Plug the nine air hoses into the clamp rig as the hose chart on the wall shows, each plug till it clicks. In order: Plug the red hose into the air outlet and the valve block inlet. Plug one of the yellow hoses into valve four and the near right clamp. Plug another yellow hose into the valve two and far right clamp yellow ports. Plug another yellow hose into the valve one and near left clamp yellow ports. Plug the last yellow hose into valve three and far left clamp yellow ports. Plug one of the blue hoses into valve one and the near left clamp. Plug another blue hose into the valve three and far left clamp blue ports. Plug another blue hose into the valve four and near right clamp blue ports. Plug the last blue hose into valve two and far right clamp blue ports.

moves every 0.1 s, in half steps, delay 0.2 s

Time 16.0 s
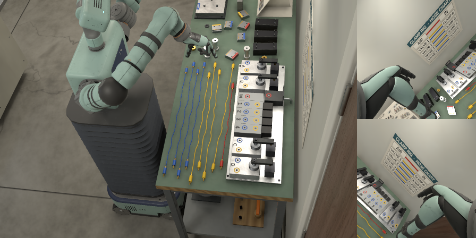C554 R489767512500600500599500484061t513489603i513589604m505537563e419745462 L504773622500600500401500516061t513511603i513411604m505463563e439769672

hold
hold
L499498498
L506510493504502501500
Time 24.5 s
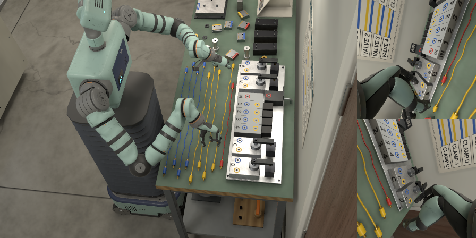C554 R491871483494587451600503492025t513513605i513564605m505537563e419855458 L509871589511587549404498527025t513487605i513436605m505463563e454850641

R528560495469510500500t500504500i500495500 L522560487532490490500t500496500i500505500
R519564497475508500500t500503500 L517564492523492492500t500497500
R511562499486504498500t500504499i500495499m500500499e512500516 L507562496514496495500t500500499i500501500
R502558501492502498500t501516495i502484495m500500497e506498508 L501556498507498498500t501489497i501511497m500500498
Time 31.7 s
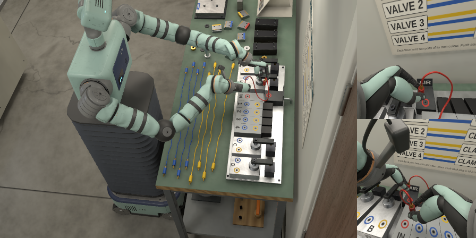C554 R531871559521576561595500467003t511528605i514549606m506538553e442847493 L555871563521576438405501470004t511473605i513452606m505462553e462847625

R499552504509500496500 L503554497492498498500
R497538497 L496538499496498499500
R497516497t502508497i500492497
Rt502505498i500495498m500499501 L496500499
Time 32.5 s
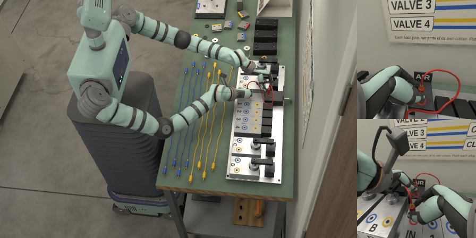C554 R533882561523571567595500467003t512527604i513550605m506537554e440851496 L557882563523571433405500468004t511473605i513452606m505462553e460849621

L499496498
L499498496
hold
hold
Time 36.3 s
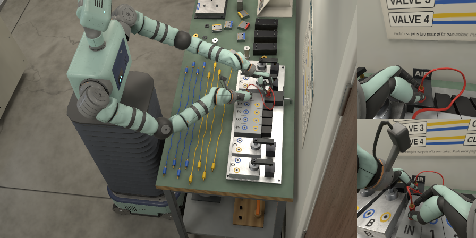C554 R532886561523571567595500467002t512529604i517548605m506537553e439852497 L557885562523571433405500467002t510472605i513452606m505462553e462846622

Rt501513496 Lt503485495i499515494e522460512
Rt501510497i501490497 Lt502489497i498512495e521460507
R498500499496502501500t501503499i502497499 L498496499504502501500t501496499i501505498
R498500499491502504500t500499500i501500500 L499496498509502504500t501500500i504500500
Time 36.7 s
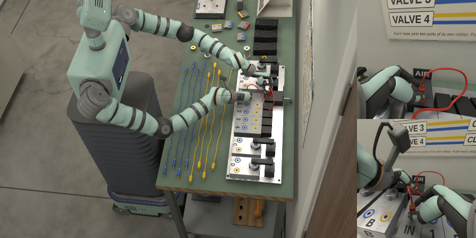C554 R533886561523571567595500467002t511528604i513549605m506537553e439852497 L557885562523571433405500467003t511472605i514452606m505462553e466838626

R499496502484500506500t500499500i501501500 L497496497517500506500t501501500i504499500
R499494502480500507500t499498500i500502500 L497494495521500507500t500501500i503499500
R499490502475500508500t500498500i500502500 L500490494527500509500t500502500i501498500
R499486504471500509500t500496500i500504500 L500484494530500510500t500505500i500494500m500500501
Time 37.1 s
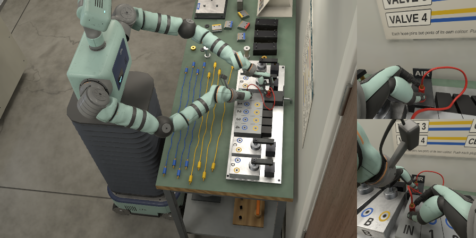C554 R533886561521577560594500467005t512526604i515551606m506537553e441849499 L557886562521577440405500468005t511474605i517450606m505462553e469835624

R499478504468500510500e526460527 L498478493530500510500t501506499i497494499m500501504
R497472503470500511500t500498500m500500502e525456529 L498476493530500510500t501503499m500500505
R498474501473500509500t501500500i499502500m500500505e520460534 L498476493529500510500t501500500m500500505e514462456
R499478502477500508500e519460532 L497478495523500508500i498500500m500500505e513460460
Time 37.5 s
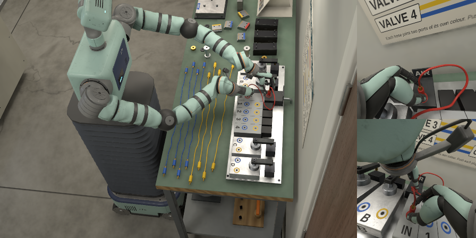C554 R533884561515589542594500467011t512523605i515554606m506537553e446842505 L558883561514590458405500468012t512479605i516445606m505463555e472829617

R498486501486500505500m500500505e513472520 L497486497513500505500i498500500m500501504
Ri499500500m500500505e506488508 L496492499506500502500m500501503
hold
Rm499499503 Li499500500m500500501
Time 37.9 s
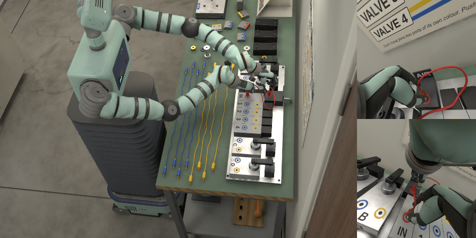C554 R533881561510595530594500467011t512523604i514556606m506537559e448837509 L558880561510595470405500468012t512478605i514444605m505463561e473823612

hold
hold
hold
R497496497
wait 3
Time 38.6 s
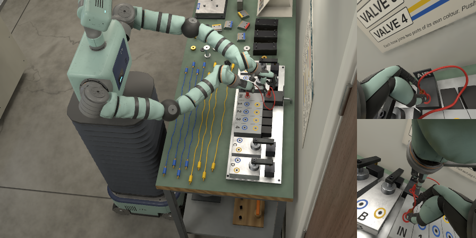C554 R533881561510595530594500467010t512523604i513556606m505536562e448837508 L558881561510595471405500468012t512478605i513444605m505463562e473823612

Rt500505500i500494500 L496496499t500494500i500505500
L499496498
Rt500505500i500493500 L499498498t500494500i500505500
R496498499t500505500i500495500 Lt501494500i501506500
Rt500501500i500497499 L496498499t500497499i500503499
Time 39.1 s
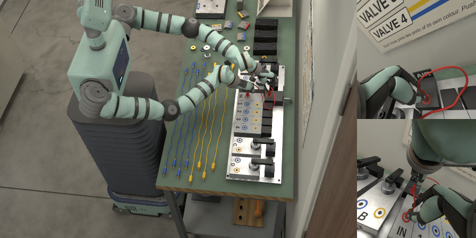C554 R533881561510595530594500467003t513527605i513550606m505536562e448837508 L558881561510595471405500468004t512473605i513448605m505463562e473823611

R496500499t500506499i501493498m500500499 L496500499t501493498i501507498m500500499
R496504499t500503500i500499500m500501500 L496504501t501490496i501509496m500500497
R499508498t500502500i500499500 L496506501t501489496i501509497
R499514498t500505498i501495498m500500499 L496512501m500500497
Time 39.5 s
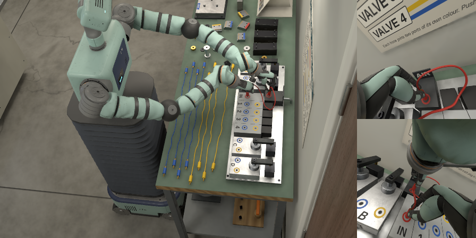C554 R533882561511595530594500467000t513530605i513547606m505536562e448837508 L558881561510595471405500468000t513469604i514453605m505463561e473824611

R499520498t500506498i501492497m501500497 L498518501m500500497
R501522498i501494498e503494503 L499524502
R501526496i501494498m500500497e506492502 L501526502m500500497
R503530497t500507498m500500497e501498504 L501528502
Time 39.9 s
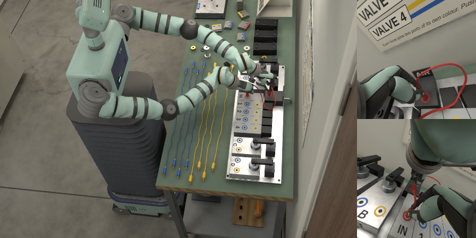C554 R533883561511595530594499467000t513529605i514546605m505537560e448837509 L558882561511595471405501468000t514468604i513452605m505463557e473825610

R505530497e498504508 L502528501
R502524501m500500498 Lm500500498
R500522500
R500514500 L502514501
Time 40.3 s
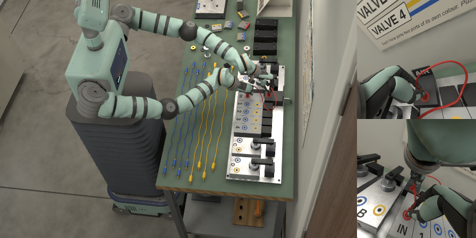C554 R533884561512595530594499467000t515530604i514546605m505537557e448836509 L557883561511595471405501468000t514468604i514453605m505463555e472825608

R502508501 L500506500m500499498
R502506501 L499506502
hold
hold
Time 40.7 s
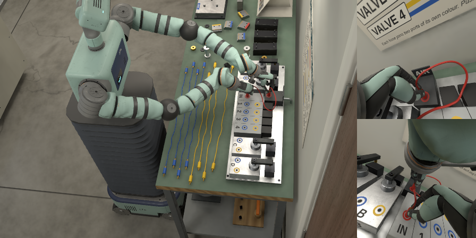C554 R533884561511595530594500467000t514529605i514546605m505537557e449836508 L558883561510595471405501468000t514469604i514453604m506462553e473825610

R498498501 L498500499
R498492501t500505499i501496499 L498492499t500491497
R498490501t500502500i500498500 L498490501t500495498i501504498m500500502
R496484499498500499500t501500500i500501500 L497486503t500502500i500496500m500501506
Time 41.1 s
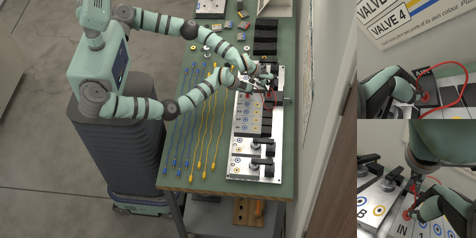C554 R533883561510595530594500467000t513529605i514546605m505537556e449836508 L558883561510595471405500468000t513469604i514453604m506462553e473825611

R493460494496500501500t501499500 L494462507504502501500t500507501i499491501
R489438485491500502500t501498500i500503500 L488436513510504501500t500507500i499490501m500501507
R478428472482498506500t500494500i499507500m500500502 L471426523518508501500i499494501
R466432456475498508500i499508500m500499503 L454430535526512503500m500501503e507458560
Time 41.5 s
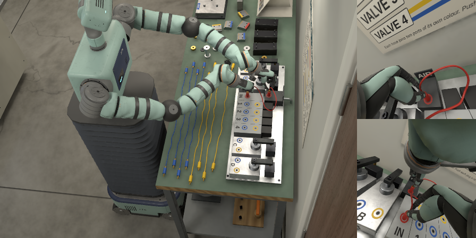C554 R533876559510596526594500467001t514528605i514547605m505537556e449835506 L557876563509596474405501469007t513474604i513447605m506463559e474821615

R455450443471498509500t499496500i499507500m500500504e504496460 L439450544531514502500m500500502e502462565
R448470437466496510500m500499503 L430470548534514503500
R447484434466496510500m500500502 L423484548536514505500
R445492434466496512500m500500502 L421492550536516505500
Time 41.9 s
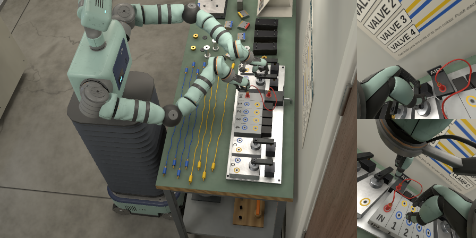C554 R524865548504600506595498469010t513523605i513555605m505536560e450835497 L545865573508600495402507480011t513477604i513444605m506464562e474814630

R443498431466498512500 L423498550536516505500
R443502427464498511500 L427502551536514505500
R444508421464498511500e482524460 L432508555536514505500
R447512418466496512500e476524457 L440512557536514505500e488486532
